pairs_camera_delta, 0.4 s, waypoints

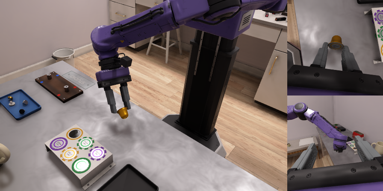R -182 -370 785, 44 61 -66, -88 13 -46, 94. L -72 37 709, 21 97 10, -87 24 -44, 36. Camera 510, 3 -80 -60

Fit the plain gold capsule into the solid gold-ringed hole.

R: position x=+0 y=+0 z=+0 | L: position x=-23 y=-14 z=-39 rotation rx=+11.1 ry=-16.7 rz=+4.6 grip=-6
